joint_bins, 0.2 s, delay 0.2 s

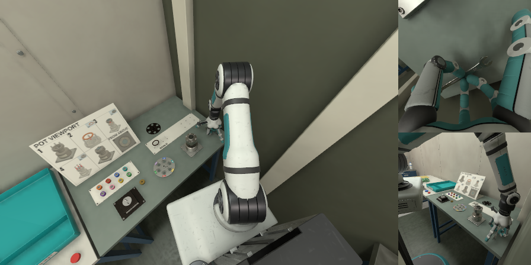R joints 21 51 98 1 31 39, 568 -190 24, 0 0 -100, 49 -87 0, 9, tips 0 -13 131, 108 -35 133, 7 10 133, -7 10 132, -106 -34 135. Torso joints 807. Camera 11 156 885, 55 -24 -80, -40 -92 0

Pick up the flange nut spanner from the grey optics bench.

128 121 131 128 132 127 0 128 128 128 130 127 126 128 128 128 128 128 128 127 127 126 128
